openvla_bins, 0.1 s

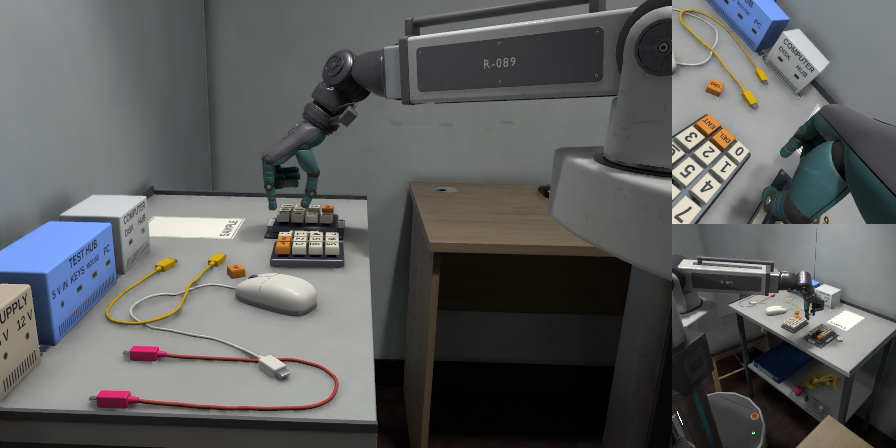R -80 -38 1048, 4 95 30, -99 7 -11, 20, tips 15 21 122, 15 75 123, 6 36 87, -9 31 78, -18 32 70. Base. Camera 350, 2 -96 -29

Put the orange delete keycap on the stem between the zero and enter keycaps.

118 134 108 128 116 126 54 128 128 128 128 128 128 128 128 128 128 128 128 128 128 128 128 128 128
